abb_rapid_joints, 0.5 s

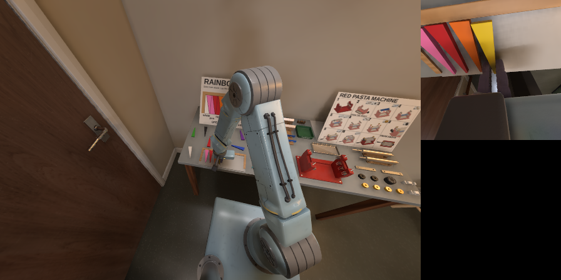R joints -32 43 4 125 -18 14 38, 391 236 25, 0 0 -100, 14 -99 0, 8. Torso joints 525. Camera 12 200 724, 58 13 -80, 22 -98 0
MoveAbsJ [-31.9,43.2,4.5,125.5,-18.4,13.7,38.5], vmax, fine, tool0;
g_MoveTo 8.0;
Set_torso [525.4];

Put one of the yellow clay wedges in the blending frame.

MoveAbsJ [-31.8,43.9,4.4,124.9,-18.4,13.6,38.4], vmax, fine, tool0;
g_MoveTo 23.0;
